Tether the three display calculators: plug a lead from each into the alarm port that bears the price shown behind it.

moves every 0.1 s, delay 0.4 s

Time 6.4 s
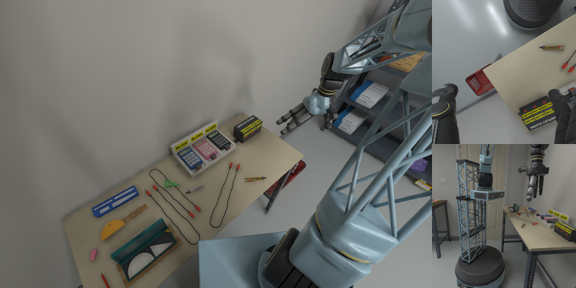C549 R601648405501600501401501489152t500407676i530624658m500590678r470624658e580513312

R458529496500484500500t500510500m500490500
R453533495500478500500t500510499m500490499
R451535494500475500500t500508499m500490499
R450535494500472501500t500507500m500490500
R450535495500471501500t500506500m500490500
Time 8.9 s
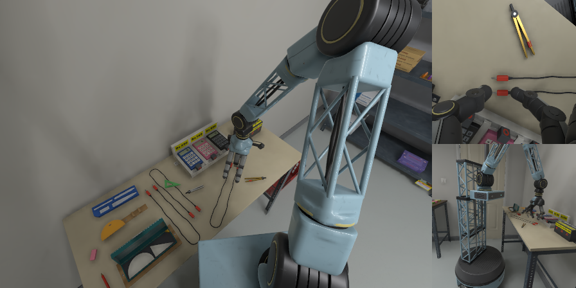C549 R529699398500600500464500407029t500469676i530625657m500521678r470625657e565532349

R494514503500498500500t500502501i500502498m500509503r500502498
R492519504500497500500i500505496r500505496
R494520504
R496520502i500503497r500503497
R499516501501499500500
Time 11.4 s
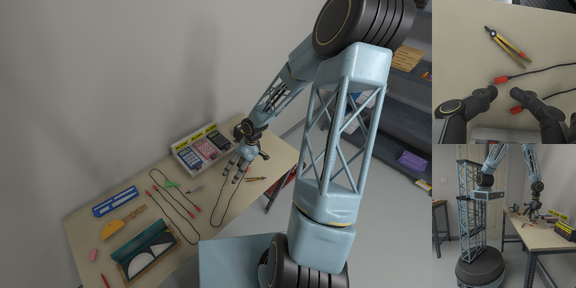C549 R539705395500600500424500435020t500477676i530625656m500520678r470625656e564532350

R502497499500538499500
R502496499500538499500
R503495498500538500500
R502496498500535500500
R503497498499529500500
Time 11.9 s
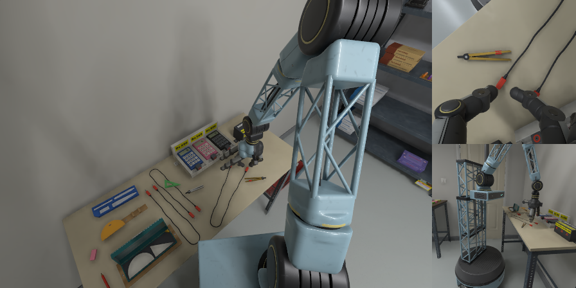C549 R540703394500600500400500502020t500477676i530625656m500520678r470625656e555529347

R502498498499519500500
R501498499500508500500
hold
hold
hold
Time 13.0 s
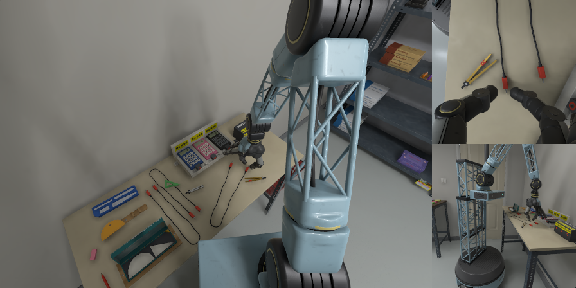C549 R541701394500600500420500560020t500477676i530625656m500520678r470625656e546528346

R500507500
hold
R500503500
hold
Rt500501500m500499500
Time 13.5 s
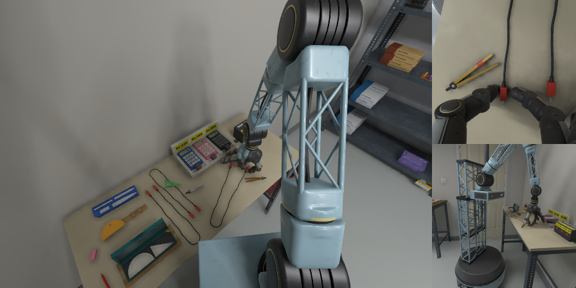C549 R540712394501600499411501546019t500477676i530625656m500520678r470625656e547535354

Rt500504500m500496500
hold
Rm500496500
Rt500504500m500496500
Rt500504500m500496500
Rt500504500m500496500
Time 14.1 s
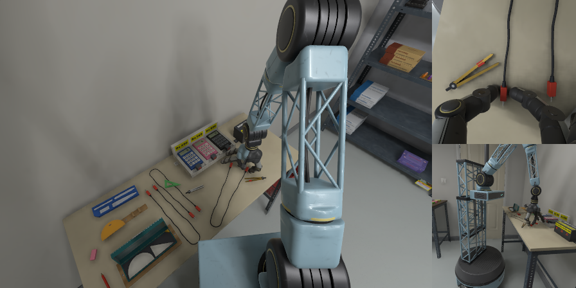C549 R540712394501600499411501546017t500478676i530625656m500518678r470625656e546535355

Rt500504500m500496500
Rt500505498i500499501m500493497r500499501
Rt500515493i500493506m500478489r500493506
Rt500525488m500464479
Rt500527486i500492506m500462476r500492506
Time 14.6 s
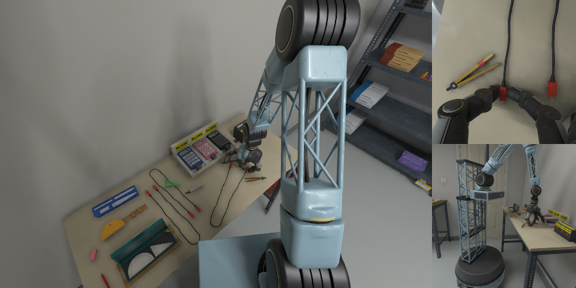C549 R540712394501600499411501546010t500481676i530625656m500514678r470625656e546535355

Ri500492506r500492506
Ri500492506m500463477r500492506
Rt500526487i500492505r500492505
Ri500492505r500492505
Ri500492505r500492505
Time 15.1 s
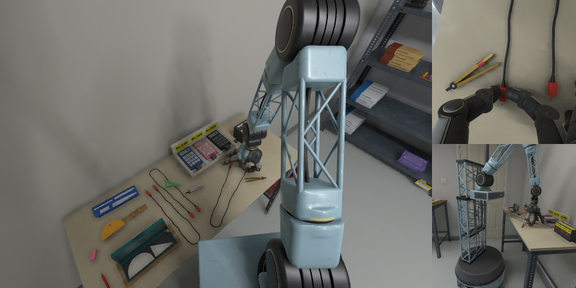C549 R540713394501600499411501546005t500483675i530617663m500511676r470617663e546535355

Ri500492505r500492505
Ri500492505r500492505
hold
hold
hold
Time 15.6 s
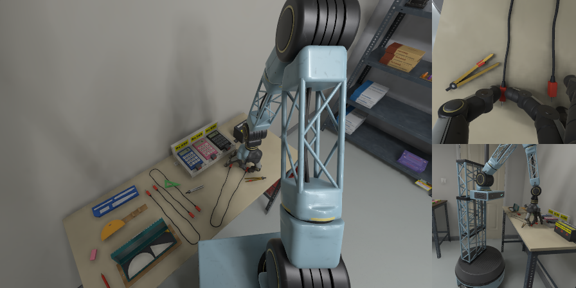C549 R540713394501600499411501546005t500483674i530605671m500511676r470605671e546535355

R500489501
R502476503500499501500
R506462506501494502500
R510456510502488504500e527475468
R514463515502483506500e532482474
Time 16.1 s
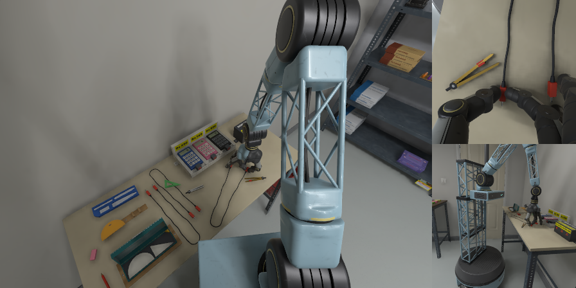C549 R540712394501600499411501546005t500483674i530598676m500511676r470598676e546535355

R516475518502479507500e534493486
R518484520501477508500e533500494
R519488521501477509500e532505500
R518494521500476509500e537512506
R519499522500476509500e542518510
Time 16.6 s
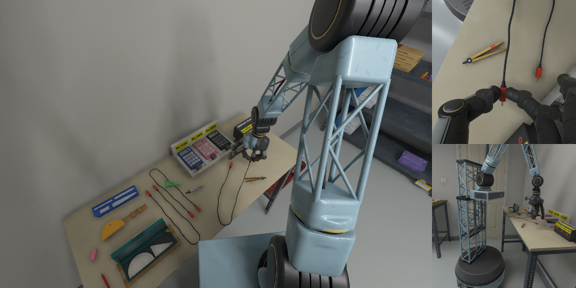C549 R545694399495600502404495528005t500483674i530598676m500511676r470598676e556525342

R522502526499473510500
R526503531498469511500
R528507537496467511500e541544530
R528513542495468510500e519549540
R519517540496475507500e504546541
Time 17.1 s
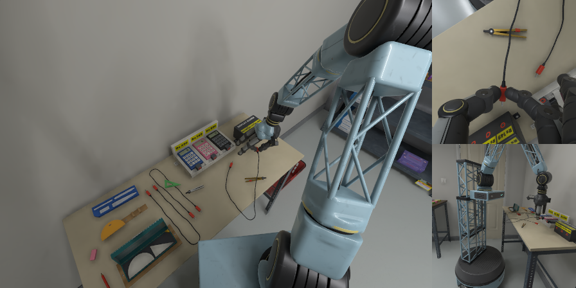C549 R554690410480598496403480484005t500483674i530598676m500511676r470598676e575529342

R504519530498487503500e500535530
R496516517e499521517
R496509507e498508507
R498502502501501500500e498501501
R499500500e499498499
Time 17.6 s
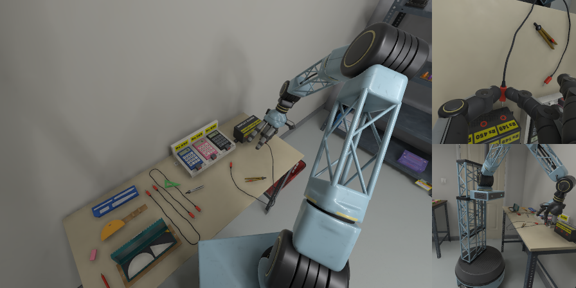C549 R567695429471593476429462441004t500483674i530598676m500511676r470598676e591551358

hold
hold
hold
hold
R492503503
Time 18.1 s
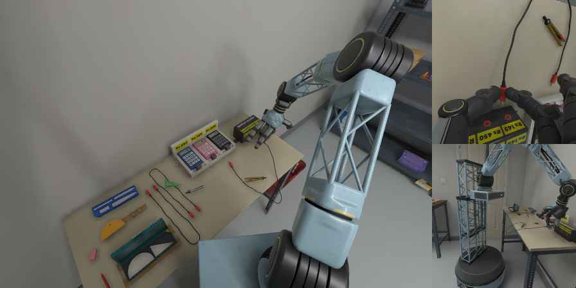C549 R565698432471593476429462440004t500483674i530598676m500511676r470598676e590557363

R483508507
R475511509
R475511509
R479509508
R486507506
R492503503
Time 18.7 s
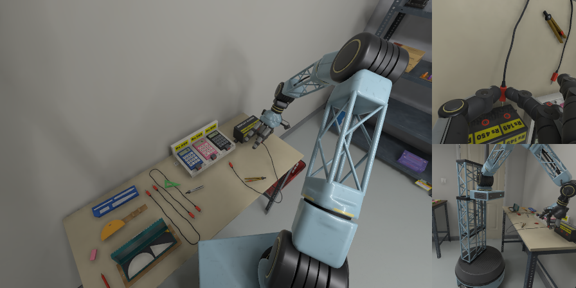C549 R562700433471593476429462441004t500483674i530598676m500511676r470598676e589558365

hold
hold
hold
hold
R499500501
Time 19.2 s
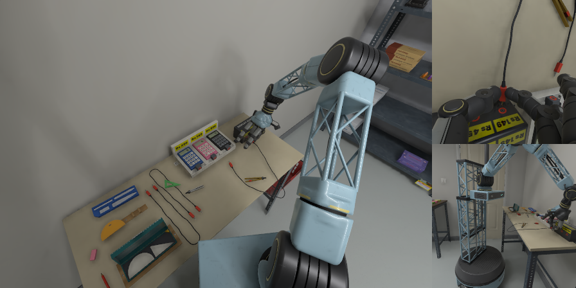C549 R553704437471593476429462440004t500483674i530598676m500511676r470598676e584562369

R498500503
R497500504
R497500504
R496500505
R495500506
R495500506
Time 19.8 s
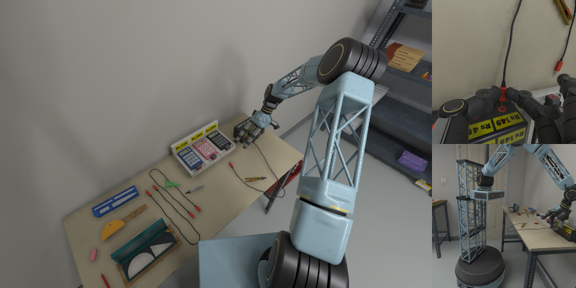C549 R552704438471593476429462440004t500483674i530598676m500511676r470598676e584562370

R495500506
R495500507
R494499507
R494499507
R495500506
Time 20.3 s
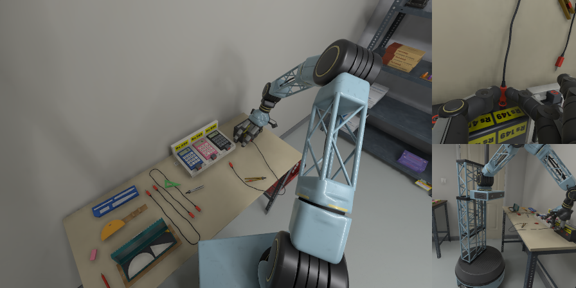C549 R550704440471593476429462441004t500483674i530598676m500511676r470598676e583564371

hold
hold
R498500502
R500500500
hold
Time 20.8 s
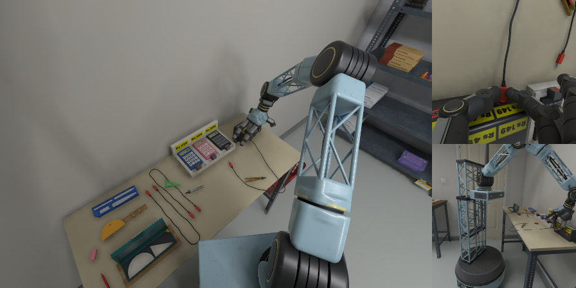C549 R548704442471593475429462441004t500483674i530598676m500511676r470598676e581565373

hold
Rt500520491m500471484
Rt500507498m500489496
R500499501t500499500m500499500
Rm500501500
Rt500500499
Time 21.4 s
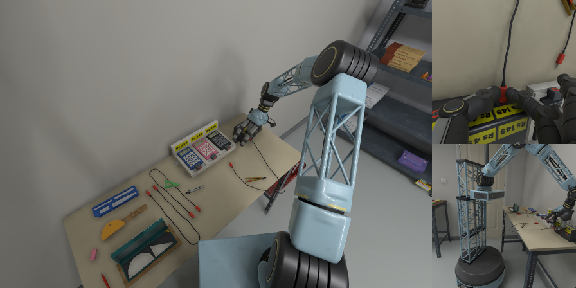C549 R549704442471593476429462440004t500483674i530598676m500511676r470598676e582565372

R499500500t500500499m500500499
Rt500497499m500502499
Rt500497500
Rt500497500
Ri500510494m500504501r500510494
Rt500499501i500515491m500504501r500515491
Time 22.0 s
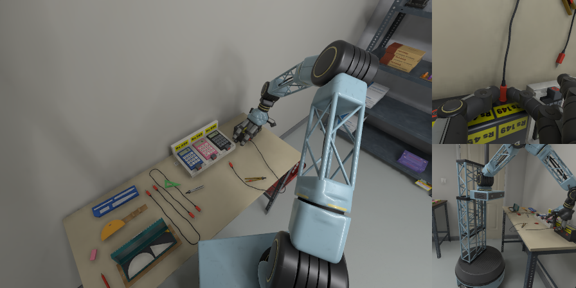C549 R549704442471593476429462440010t500481675i530598676m500514677r470598676e582565372

Ri500516490r500516490
Ri500515489m500502501r500515490
Ri500512491m500502501r500512491
Ri500509493r500508493
R501498500
R507490498i500502498r500503497
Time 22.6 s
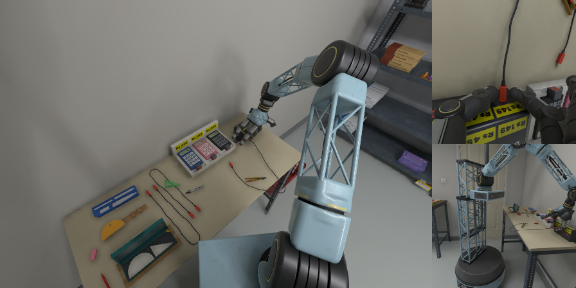C549 R548704442471593476429462440018t500478675i530611668m500519677r470611668e582565372

R512480493
R513473477501501499500i500502498
R507473462502502497500i500503497
R490480454505505493500
R473490453507508490500
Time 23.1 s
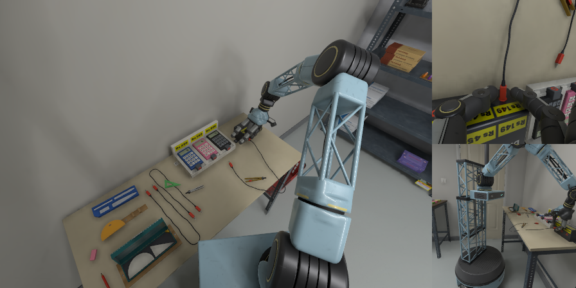C549 R550703441471593476429462440019t500478675i530623659m500520678r470624658e583564371

R463497458507509488500e461459473
R460499465507509488500i500504496e462470480
R460502470507509488500e463478485
R462507471506508489500e466485491
R462511470504507490500e466492496
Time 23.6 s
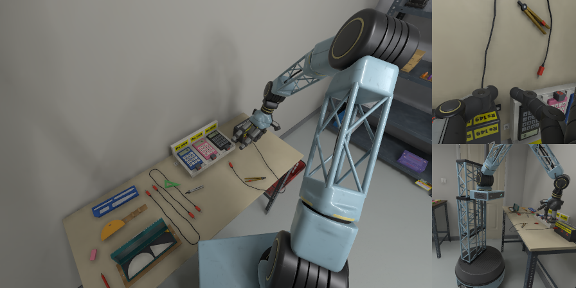C549 R548692423478596485422473444019t500478675i530622659m500520678r470625657e578542356

R467513472503505493500e469497500
R475514476e475500503
R486512483e485502504
R495506493e494502503
R499501499500500500500e500501501
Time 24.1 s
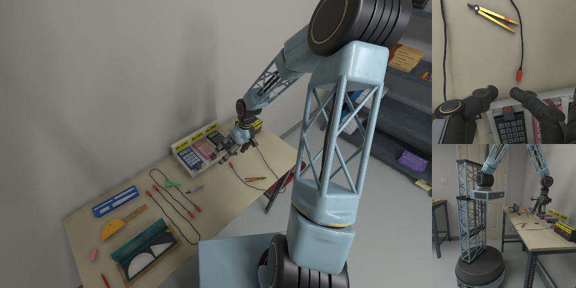C549 R528695407497600499411497455019t500478675i530622659m500520678r470625657e559531349

R500499500
hold
hold
R500506502
R500513503500499500500
